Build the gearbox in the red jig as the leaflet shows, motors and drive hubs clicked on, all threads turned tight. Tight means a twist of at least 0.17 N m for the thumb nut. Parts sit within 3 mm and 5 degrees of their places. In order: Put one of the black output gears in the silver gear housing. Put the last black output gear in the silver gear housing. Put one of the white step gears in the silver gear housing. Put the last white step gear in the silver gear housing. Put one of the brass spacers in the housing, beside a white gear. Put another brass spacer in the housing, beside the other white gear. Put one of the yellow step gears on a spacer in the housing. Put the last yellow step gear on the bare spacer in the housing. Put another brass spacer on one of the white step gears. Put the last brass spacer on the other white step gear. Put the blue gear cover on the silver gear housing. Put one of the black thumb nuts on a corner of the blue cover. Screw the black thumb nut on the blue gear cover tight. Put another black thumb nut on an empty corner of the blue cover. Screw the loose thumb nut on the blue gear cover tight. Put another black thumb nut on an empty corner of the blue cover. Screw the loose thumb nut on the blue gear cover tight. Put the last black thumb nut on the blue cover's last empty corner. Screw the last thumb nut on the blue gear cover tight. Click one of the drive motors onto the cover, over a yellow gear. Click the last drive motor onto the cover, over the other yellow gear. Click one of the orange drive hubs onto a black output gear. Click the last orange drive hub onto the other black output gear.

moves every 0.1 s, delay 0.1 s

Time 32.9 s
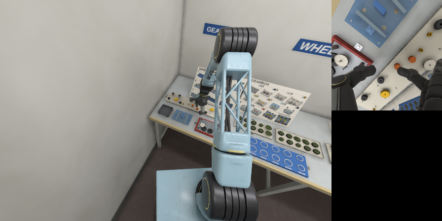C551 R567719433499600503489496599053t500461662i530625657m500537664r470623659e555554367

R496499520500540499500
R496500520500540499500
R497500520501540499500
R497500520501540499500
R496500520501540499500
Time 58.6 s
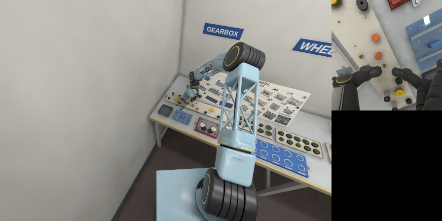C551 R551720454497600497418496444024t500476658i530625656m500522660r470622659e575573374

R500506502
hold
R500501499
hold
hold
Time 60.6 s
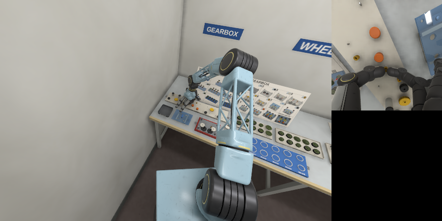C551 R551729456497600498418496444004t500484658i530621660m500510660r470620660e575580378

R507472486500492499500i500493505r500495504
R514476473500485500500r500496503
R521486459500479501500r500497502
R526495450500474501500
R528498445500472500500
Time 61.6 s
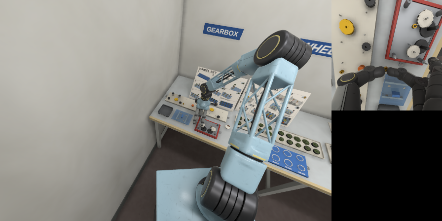C551 R570718417500600498475498403003t500484658i530611667m500510660r470611667e595555356

R519502461499480501500
R513504473499486500500
R508505484499492500500
R503505493
R502505497
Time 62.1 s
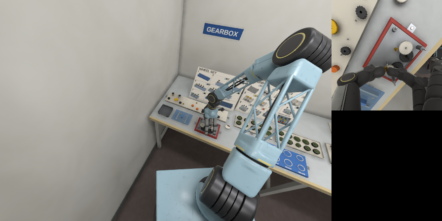C551 R579720400500600498507498400003t500484658i530611667m500510660r470611667e604552348

hold
hold
hold
R500503500
R500507501500500499500
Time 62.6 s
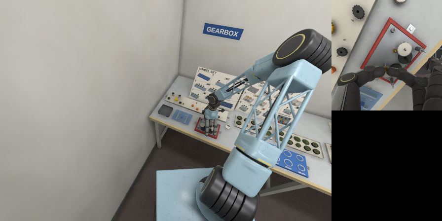C551 R580721399500600497507497400003t500484658i530611667m500510660r470611667e604552348

R500510501
R500510501
R500509500
R500509500
R500507500
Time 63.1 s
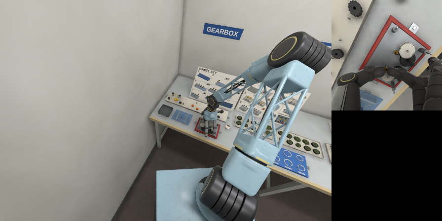C551 R580726399501600497507497400003t500484658i530611667m500510660r470611667e603555352

R500505500
hold
hold
R500500500
hold
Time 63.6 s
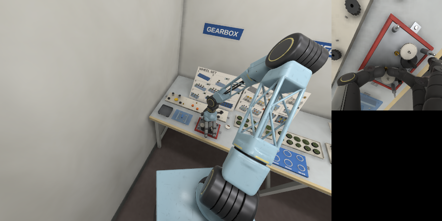C551 R580728399501600497507497400003t500484658i530611667m500510660r470611667e603557353

Rt500501500i500499501r500499500
Ri500499500m500499500r500499500
R500501500t500499500i500500499m500501500r500501500
Ri500501500r500501500
Rt500498500m500502500
Rt500498500i500501500m500502500r500500499
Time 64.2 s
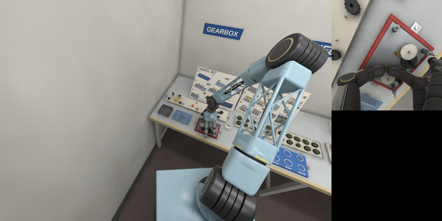C551 R580728399501600497507497400004t500484658i530611667m500511660r470612667e602557353

R500499500t500496500i500505496m500506500r500507495
R500495500t500498500i500509493r500510492
R500490500i500510492r500510492
R500487500i500507494r500506495
R500488499i500504496r500508493
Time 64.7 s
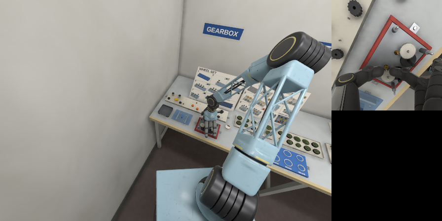C551 R580725400501600497507497400013t500481658i530621660m500516660r470618663e603555352

R500491500i500503497
R500494500r500504497
hold
hold
hold
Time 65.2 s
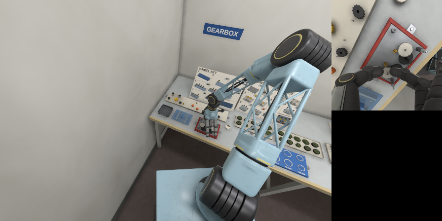C551 R580722399501600497507497400013t500480658i530624657m500517660r470624657e603553349

R501495503500501500500t500497500m500504500
R504491507500504500500t500494500m500507500
R510490518500511500500t500490501m500510500
R516493529500518500500t500488502m500511500
R522497542499526500500t500488501m500512500
R527499550499531500500t500490501m500509501
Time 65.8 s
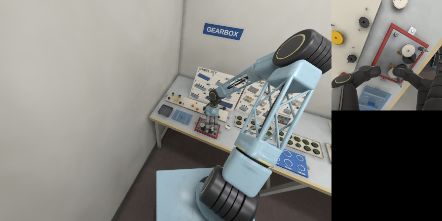C551 R583718406500600497493497400030t500472659i530624657m500526660r470625657e605553349

R529500554500534500500t500494500m500506501
R529501553500533500500
R524503545500529500500
R519506537501523500500t500499500
R513508524501515499500
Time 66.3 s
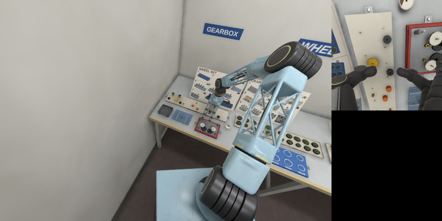C551 R597718432497600495441494420048t500463659i530624657m500535661r470625657e607566356

R508509513501508499500
R503508505
R501506502501501500500
hold
hold
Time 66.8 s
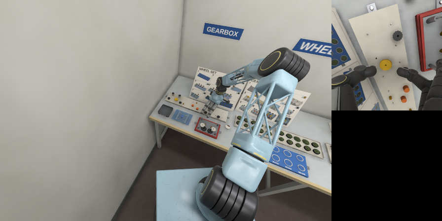C551 R601722439497600496429495430049t500463659i530624657m500535661r470625657e607572360

hold
R500505499t500501499m500498499
R500511499500500499500t500504499m500495499
R500515499
R500515500
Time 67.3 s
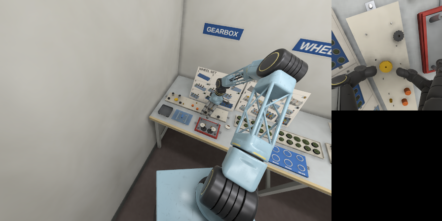C551 R601725439497600497429496430047t500464658i530624657m500534661r470625657e607573361

R501512499t500502500m500495500
R501507500t500505500m500495500
R500503500t500506500m500495500
Rm500495500
Rt500499500m500499500
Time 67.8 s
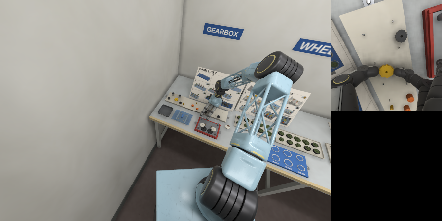C551 R601730439497600497429496430033t500470658i530624657m500527660r470625657e607576363

Rt500500499i500498502m500496498r500498502
Ri500494505r500493506
R500499500t500503499i500493506m500495498
R500494500i500492506r500492506
R499488499i500492506r500492506
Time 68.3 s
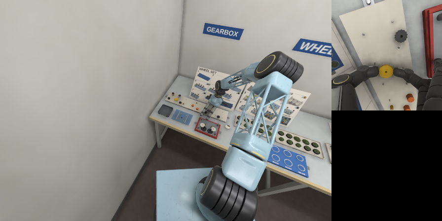C551 R601730439497600497429496430032t500470658i530620661m500525660r470620661e607576363

R498478495i500492506r500492506
R497471488i500493505r500492505
R495473475500502500500i500493505r500494504
R492481462
R488491451500503500500i500496502r500497502
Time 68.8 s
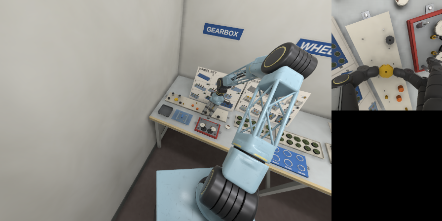C551 R600719434498600497428496431032t500470658i530609669m500525660r470608669e606566357

R486496445500503500500
R486499442499503501500
R487500443499503501500
R489503451499503501500
R490505461499502500500
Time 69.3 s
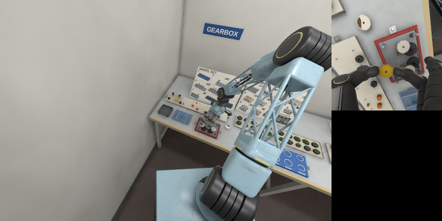C551 R593717403497600498424497435032t500470658i530605671m500525660r470606671e602550347

R494508475
R497509486499501500500
R500509494
R500506499
hold
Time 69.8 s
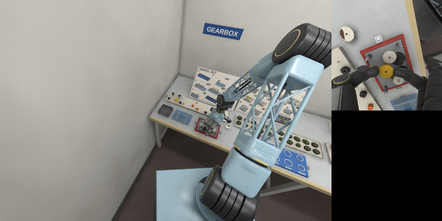C551 R591721394497600497423496436032t500470658i530605671m500525660r470606671e600548347

hold
hold
R500503499
R500506499
R500509499
R500509500
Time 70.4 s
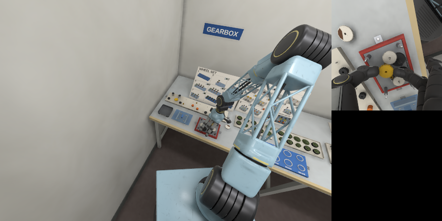C551 R591723394497600497423496436032t500470658i530605671m500525660r470606671e600549348

R500509499
R501508500
R500506500501500500500
R500504500
hold
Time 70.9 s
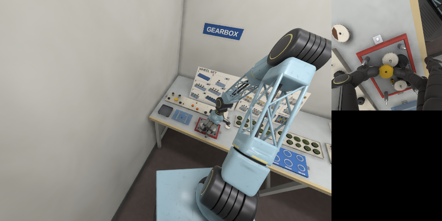C551 R591727394497600497423496436032t500470658i530605671m500525660r470606671e600552351

hold
hold
R500501500t500501500m500498500
Rt500501500m500499500
Rt500499500m500501500
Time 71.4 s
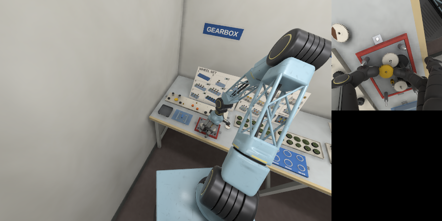C551 R591728394497600498423497436032t500470658i530605671m500525660r470606671e600552351

hold
Rt500498500m500501500
R500499500t500498500m500501500
R500494500t500494500i500501499m500506499r500501499
R499489500t500493502i500510494m500509501r500510494
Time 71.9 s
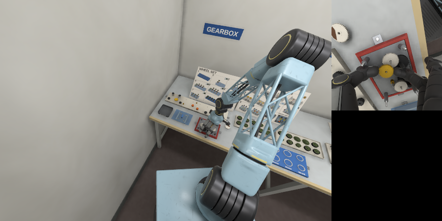C551 R591728394497600498423496436035t500468658i530605671m500527660r470606671e600553351

R495484505500501500500t500495501i500513492r500514490
R489483512500502500500i500513491r500514490
R479487524500505500500i500510492r500506495
R470494534499507500500i500507494r500509492
R462498542499508500500r500505496
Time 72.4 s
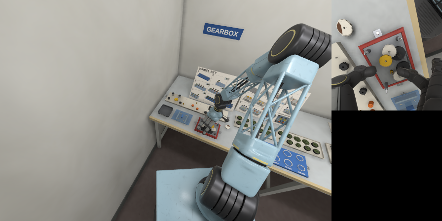C551 R588721397497600498422497438049t500463659i530618663m500535661r470617663e597549350

R459500545500508500500i500503498r500505496
R458500546500509500500r500504496
R459500546500509500500r500502498
R459501547501509500500r500502498
R459500546501509500500i500501499r500504496
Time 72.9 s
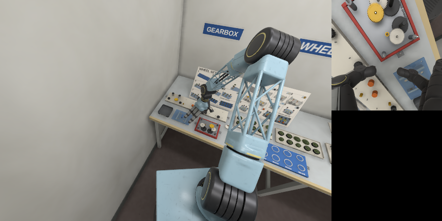C551 R566720421497600497412496452050t500463659i530624658m500535661r470622659e584555361

R458500546501509500500i500502498e468518522
R458500546501509500500e467520521
R458500546501509500500e468522520
R459500546501509500500e469524519
R459500547501508500500e469526519
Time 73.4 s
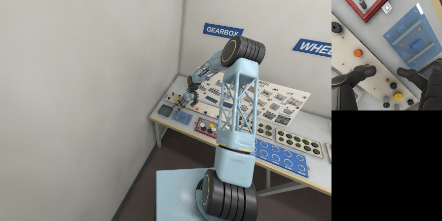C551 R544720445496600498406496467050t500463659i530623659m500535661r470622659e568565372

R460501545501508500500e469528518
R464501539501507500500e472526515
R471502532501506500500
R480503523501505500500
R487504515
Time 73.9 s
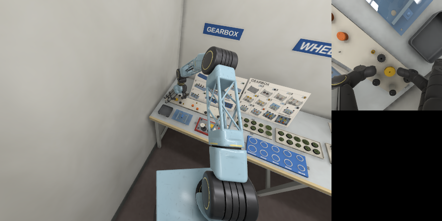C551 R525721466496600499402496480050t500463659i530623659m500535661r470622659e553580381

R493504507
R497503503
R500502501500501500500
hold
hold
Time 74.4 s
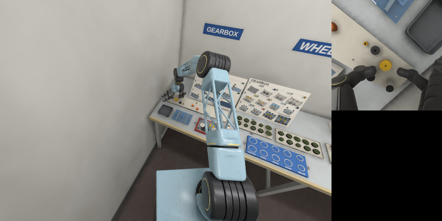C551 R522723471496600499401496483050t500463659i530623659m500535661r470622659e550584383

hold
R500505500501500501500t500503499i500502498m500496499r500503498
R500511499t500505499m500495499
R501515499
R501515499m500496499
R500511500m500495500
